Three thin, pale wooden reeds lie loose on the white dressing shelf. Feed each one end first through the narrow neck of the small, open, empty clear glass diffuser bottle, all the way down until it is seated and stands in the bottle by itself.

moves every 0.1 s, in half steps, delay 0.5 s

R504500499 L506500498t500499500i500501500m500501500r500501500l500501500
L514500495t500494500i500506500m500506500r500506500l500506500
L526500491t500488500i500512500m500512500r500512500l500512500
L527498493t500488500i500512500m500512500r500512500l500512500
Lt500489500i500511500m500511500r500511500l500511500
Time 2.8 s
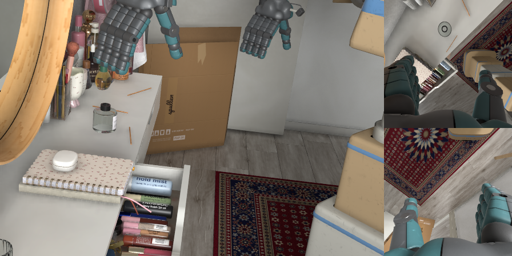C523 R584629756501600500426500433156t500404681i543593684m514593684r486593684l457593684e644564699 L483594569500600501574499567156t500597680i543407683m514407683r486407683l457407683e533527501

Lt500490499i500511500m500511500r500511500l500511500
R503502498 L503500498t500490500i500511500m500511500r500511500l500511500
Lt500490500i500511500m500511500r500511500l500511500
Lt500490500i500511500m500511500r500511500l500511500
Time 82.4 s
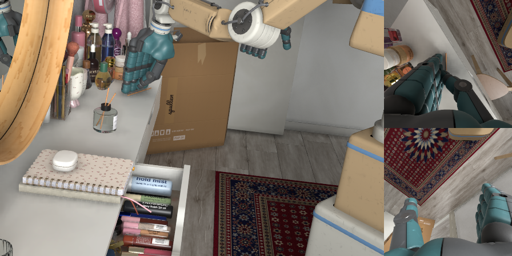C523 R584629756501600499426500433156t500404681i543593684m514593684r486593684l457593684e645564698 L478644664481597514578524442000t500487681i543475697m514475697r486475697l457475697e547578591

L515504487500512500500i500522495
L521504478500520500500i500523494m500505499r500505499
L523504471500528500500i500525494l500506499
L521504470499532498500l500509499
L517504476499534498500m500509499r500509499
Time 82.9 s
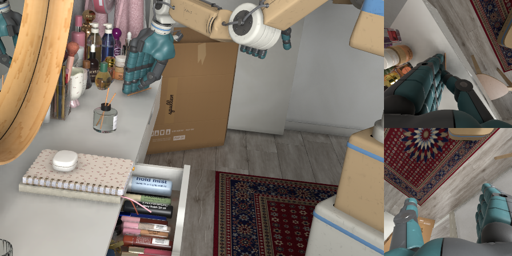C523 R585629756501600499426500433156t500404681i543593684m514593684r486593684l457593684e645565698 L479644664480597514578524442000t500488681i543477697m514477697r486477697l457477697e548578591

L512506479499534498500i500527493
L508504480499534498500i500530492m500506499r500506499l500507499
L508506480499536498500i500531492m500509499r500509499l500508499
L506506481499536498500l500509498
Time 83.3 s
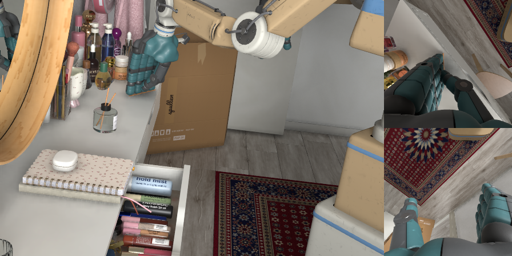C523 R585629756501600499426500433156t500404681i543593684m514593684r486593684l457593684e645565698 L482644660482597517569525432000t500488680i543477697m514477697r486477697l457477697e550583584

L505504479499534498500i500519496m500509498r500509498l500511498
L503504480499534498500i500514497m500509499r500509499l500514497
L502504482499534498500i500510498l500515497
L502504482499534498500i500509499m500505499r500505499
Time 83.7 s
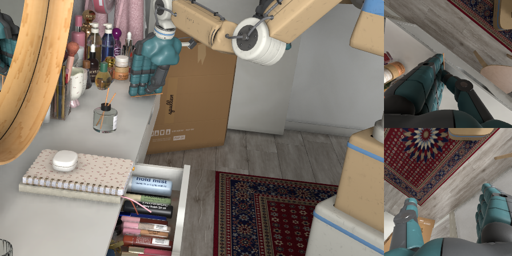C523 R585629756501600499426500433156t500404681i543593684m514593684r486593684l457593684e645564698 L484644656487597521549525417000t500488681i543477697m514477697r486477697l457477697e549584579

L502504482499536498500i500509498m500509499r500509499l500516497
L500504483500532500500
L500504486500526500500i500508499l500518496
L500504490497516500500i500507499
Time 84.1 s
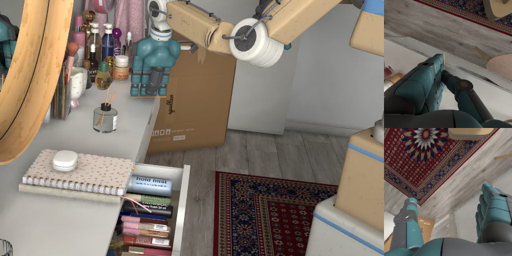C523 R585629756501600499426500433156t500404681i543593684m514593684r486593684l457593684e645564698 L485644652492597523529525408000t500488681i543478697m514477697r486477697l457478697e547584574

L501504494497508500500l500519496
Ll500521495
hold
Lt500472479l500523494
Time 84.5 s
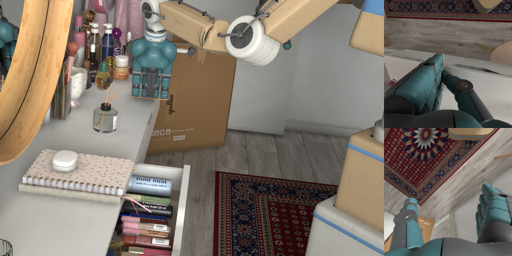C523 R585629756501600499426500433156t500404681i543593684m514593684r486593684l457593684e645564698 L484644649499597525502525403000t500488680i543476697m514476697r486476697l457476697e545582572

hold
Ll500524493
Ll500525493
Li500507499l500526493
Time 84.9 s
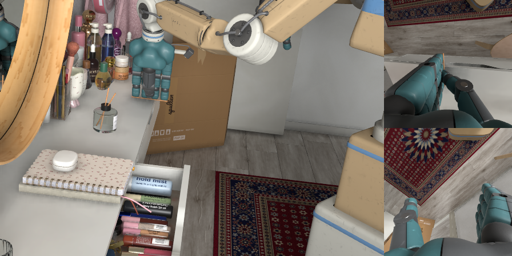C523 R585629756501600500426500433156t500404681i543593684m514593684r486593684l457593684e645564698 L484644648501597525494525403000t500488680i543477697m514476697r486476697l457477697e544582572

L504494499500500500500
L503482500
L503472500i500507499l500519495
L502466499l500510498
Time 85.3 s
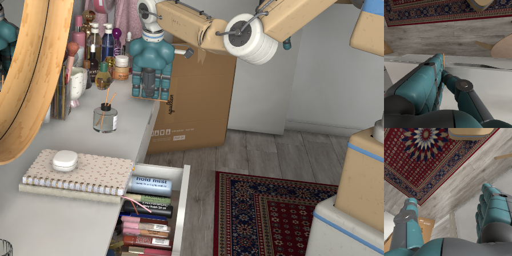C523 R585629756501600500426500433156t500404681i543593684m514593684r486593684l457593684e645564698 L484644648501597525494525403000t500488681i543477697m514477697r486477697l457477697e544582572

L503470498l500508499
hold
L503496500499500498500l500507499
Li500507499
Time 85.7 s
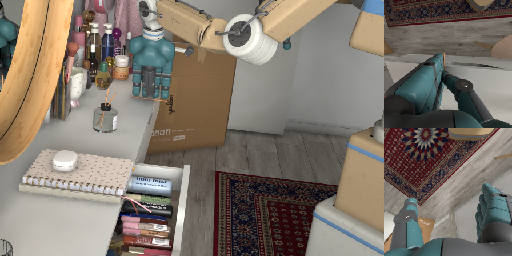C523 R584629756501600500426500433156t500404681i543593684m514593684r486593684l457593684e645564698 L484643648501597525494525403000t500488681i543477697m514477697r486477697l457477697e543582571

hold
hold
Lt500473480i500509498m500507499r500507499l500509498
Lt500482487i500500499m500495500r500495500l500500499
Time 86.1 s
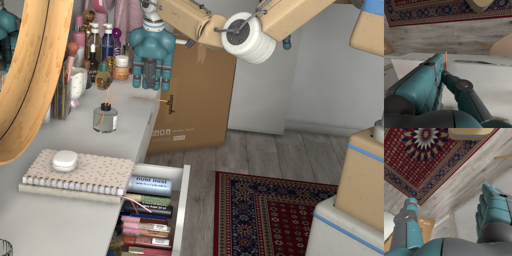C523 R585629756501600500426500433156t500404681i543593684m514593684r486593684l457593684e645565698 L484637647501597525494525403000t500488680i543476697m514476697r486476697l457476697e542581570

Lt500515504i500482500m500473500r500473500l500482500
Lt500558510i500450494m500449495r500449495l500450494
Lt500597505i500439487m500434487r500434487l500439487
Lt500601496i500453487m500460492r500460492l500453487
Lt500574490
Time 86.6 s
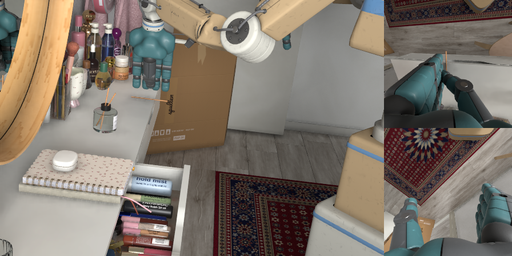C523 R584629756501600500426500433156t500404681i543593684m514593684r486593684l457593684e645565698 L484637648502597524494524403000t500488680i543476697m514476697r486476697l457476697e542580571

Lt500545489i500488494m500488496r500488496l500491495
Lt500523492m500489496r500489496l500491495
Lt500509496i500496496m500494497r500494497l500496496
L506500498499502506500t500495498i500505497m500503498r500503498l500505497
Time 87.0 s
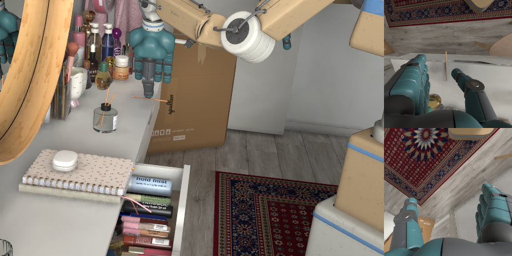C523 R585629756501600500426500433156t500404681i543593684m514593684r486593684l457593684e645565698 L484637648502597524494524403064t500523689i543433694m514433694r486433694l457433694e542580571

L509500499498504511500t500489499i500512498m500511499r500511499l500512498
L513500501498508514500t500489499
L514500502497510517500t500490499i500509499m500508499r500508499l500509499
L514500502497510520500t500489500i500510500m500510500r500510500l500510500
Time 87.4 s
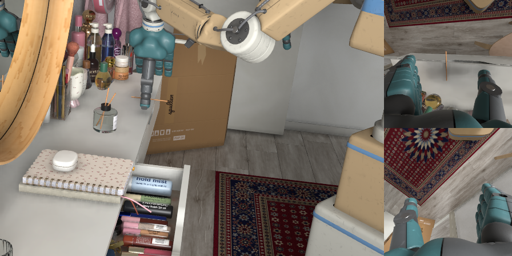C523 R585629756501600500426500433156t500404681i543593684m514593684r486593684l457593684e645565698 L484637648502597524494524403156t500595681i543408686m514408686r486408686l457408686e542580571

L514500502495510521500t500488500i500511500m500511500r500511500l500511500
L516500501495510521500t500487501i500511500m500511500r500511500l500511500
L514500502497512520500t500488500i500511500m500511500r500511500l500511500
L513502501497512520500t500488500i500511500m500511500r500511500l500511500
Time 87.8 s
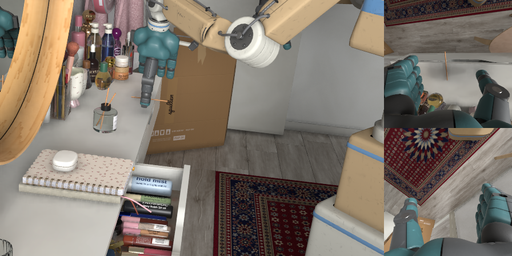C523 R585629756501600500426500433156t500404681i543593684m514593684r486593684l457593684e645565698 L485637648496597523489523403145t500587680i543416684m514416684r486416684l457416684e545583570

L514502502497510520500t500489500i500511500m500511500r500511500l500511500
L516502501495510521500t500488500i500511500m500511500r500511500l500511500
L516502501496510522500t500488500i500511500m500511500r500511500l500511500
L516504501497510520500t500488500i500511500m500511500r500511500l500511500
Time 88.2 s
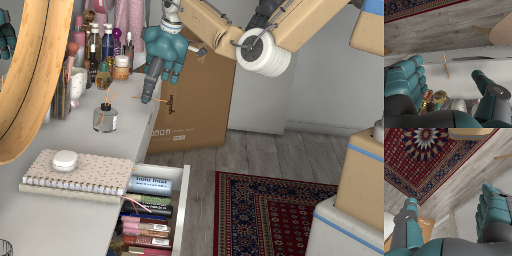C523 R585629756501600499426500433156t500404681i543593684m514593684r486593684l457593684e645564698 L488637648482596521478517404119t500574681i543429684m514429684r486429684l457429684e552588570

L513502501497512520500t500488500i500511500m500511500r500511500l500511500
L513502501497512520500t500488500i500512500m500512500r500512500l500512500
L513504501497510520500t500488500i500512500m500512500r500512500l500512500
L513504501496510522500t500488500i500512500m500512500r500512500l500512500
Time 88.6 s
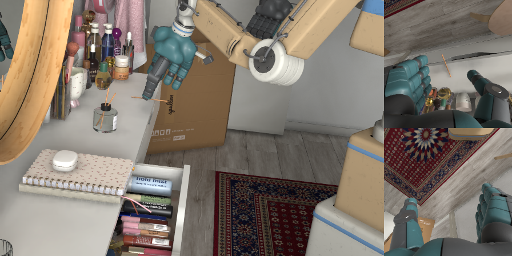C523 R585629756501600499426500433156t500404681i543593684m514593684r486593684l457593684e645564698 L490637648469593521468510406094t500562681i543442684m514442684r486442684l457442684e560593569

L513504501496510522500t500488500i500513500m500513500r500513500l500513500
L514504500497512520500t500488499i500513499m500513499r500513499l500513499
L513504501497512520500t500487499i500513499m500513499r500513499l500513499
L513506501497510520500t500487500i500512500m500512500r500512500l500512500
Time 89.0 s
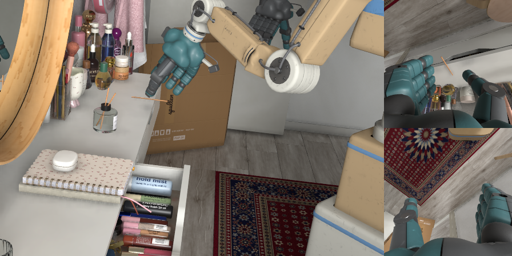C523 R585629756501600499426500433156t500404681i543593684m514593684r486593684l457593684e645564698 L492637649459589522460504409072t500552681i543454684m514454684r486454684l457454684e570597569

L513506501497510520500t500488500i500505500m500505500r500505500l500505500
L510506500498510521500t500489500i500505500m500505500r500505500l500505500
L512508499498510521500t500496499
L512508499497512520500t500499500i500501500m500501500r500501500l500501500
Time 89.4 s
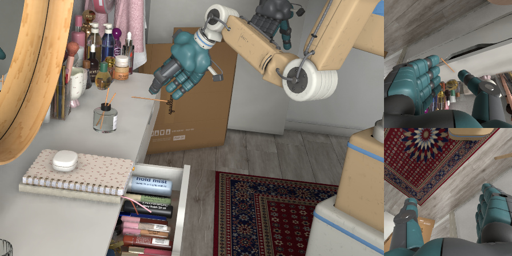C523 R585629756501600499426500433156t500404681i543593684m514593684r486593684l457593684e645564698 L494638649446581524451494413042t500538680i543470684m514470684r486470684l457470684e580601569

L512508499495512521500t500499500i500501500m500501500r500501500l500501500
L512510499497510520500t500492498i500503499m500503499r500503499l500503499
L510510500497510520500t500497500i500501500m500501500r500501500l500501500
L510510500497512520500t500495498i500502499m500502499r500502499l500502499
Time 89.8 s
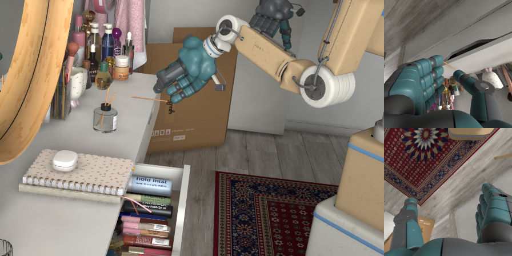C523 R585629756501600499426500433156t500404681i543593684m514593684r486593684l457593684e644564698 L496639650436572527447484417022t500526680i543479684m514479684r486479684l457479684e591603568

L509510499498512521500t500501501i500499501m500499501r500499501l500499501
L509512499498510521500t500501501
L510512497497510520500
L510510500497512520500
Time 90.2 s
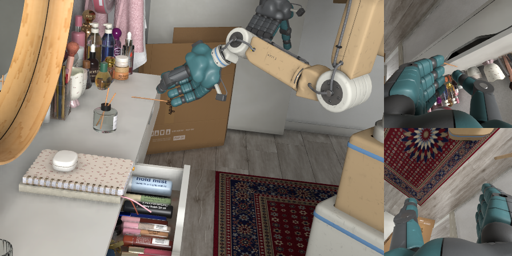C523 R585629756501600499426500433156t500404681i543593684m514593684r486593684l457593684e644564698 L498640650429563530443473422016t500523680i543481683m514481683r486481683l457481683e600603567

L509514499497512520500
L507512500497510520500
L508514497497510520500
L509514499498510521500
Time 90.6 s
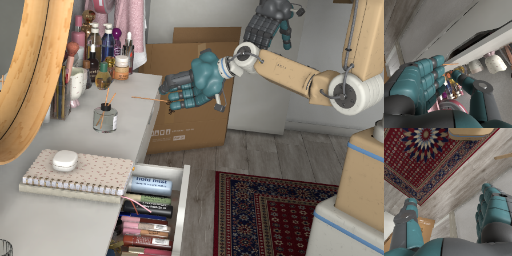C523 R585629756501600499426500433156t500404681i543593684m514593684r486593684l457593684e644564698 L499642650422553535442463427016t500523680i543480684m514480684r486480684l457480684e607603565

L508514497498512521500
L506512498497512520500
L506514498495510521500
L507514500497510520500
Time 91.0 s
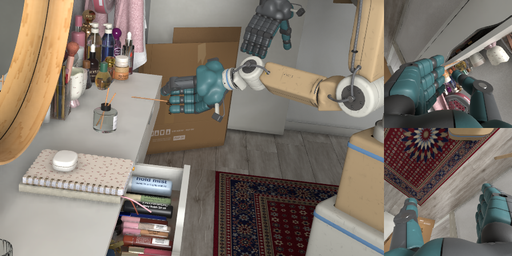C523 R585629756501600499426500433156t500404681i543593684m514593684r486593684l457593684e644564698 L501644650418542540443452433017t500523680i543480684m514480684r486480684l457480684e611603563

L507514500497512520500
L504512499497512520500
L504514499497510520500
L502512499497510520500
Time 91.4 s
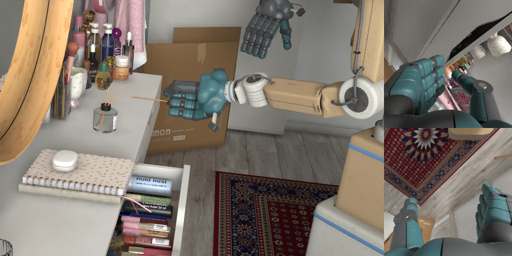C523 R585629756501600499426500433156t500404681i543593684m514593684r486593684l457593684e644564698 L502647650416530546446442439017t500523680i543480684m514480684r486480684l457480684e612603561

L500510500498510518500
L496506501498510514500
L490504500498508511500
L492502499
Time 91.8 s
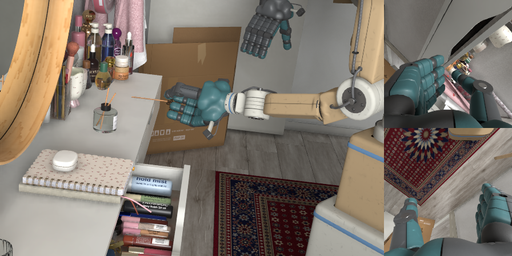C523 R585629756501600499426500433156t500404681i543593684m514593684r486593684l457593684e644564698 L503649651417519552450433445017t500523680i543480684m514480684r486480684l457480684e611604559

hold
hold
hold
hold
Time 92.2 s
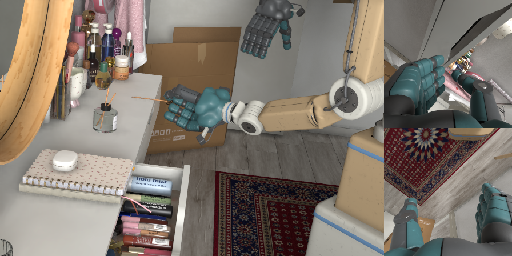C523 R585629756501600499426500433156t500404681i543593684m514593684r486593684l457593684e644564698 L503650651419510557455426450017t500523680i543480684m514480684r486480684l457480684e606604559

hold
hold
hold
hold
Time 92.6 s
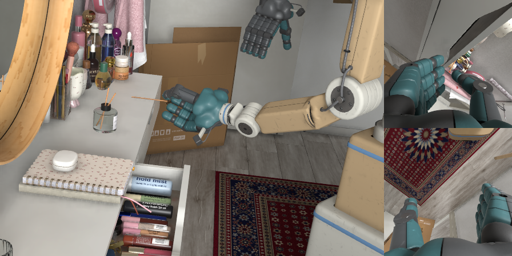C523 R585629756501600499426500433156t500404681i543593684m514593684r486593684l457593684e644564698 L502651651419509558456425450017t500523680i543480684m514480684r486480684l457480684e604604558

L500504497
hold
L499502498
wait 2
L493500497
L485498496
L483496497
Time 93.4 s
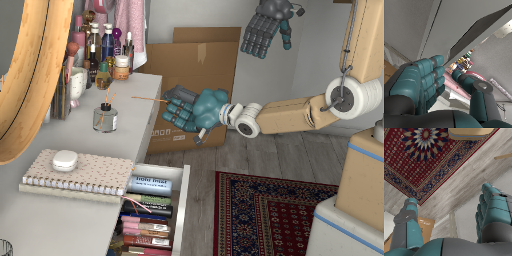C523 R585629756501600499426500433156t500404681i543593684m514593684r486593684l457593684e644564698 L502651651419509558456425450017t500523680i543480684m514480684r486480684l457480684e604604558

L486498498
hold
hold
Lt500497500i500504499m500504499r500504499l500504499
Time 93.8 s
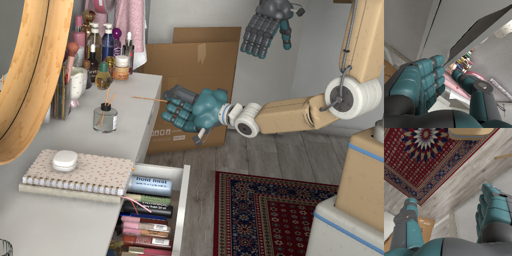C523 R585629756501600499426500433156t500404681i543593684m514593684r486593684l457593684e644564698 L501651651419509558456425450017t500523680i543480684m514480684r486480684l457480684e603604558

Lt500495500i500506499m500506499r500506499l500506499
hold
Lt500495500i500505500m500505500r500505500l500505500
Lt500495500i500504500m500504500r500504500l500504500
